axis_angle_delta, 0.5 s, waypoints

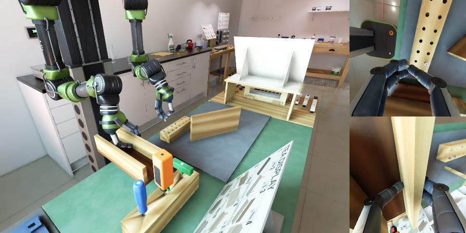R 434 -175 116, 28 38 -88, 0 92 40, 13, tips 0 -16 145, 12 13 147, -12 15 147. L 393 68 117, -3 0 -100, 100 8 -3, 0, tips 0 8 145, 12 -9 147, -12 -4 145. Base. Camera 932 -538 534, -55 70 -46, 79 61 -1

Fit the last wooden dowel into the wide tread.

right position: 0.0 0.0 0.0; rotation: 1.00 0.00 0.06 0.2; gripper: 0.0; thumb: 0.0 0.5 -0.2; index: 0.0 -0.5 -0.2; middle: 0.0 -0.6 -0.2
left position: -2.4 -12.0 -3.9; rotation: -0.06 0.43 -0.90 6.3; gripper: 0.0; thumb: 0.0 -0.5 -0.2; index: 0.0 0.7 -0.3; middle: 0.0 0.0 0.0
base: 0.0 0.0 0.0
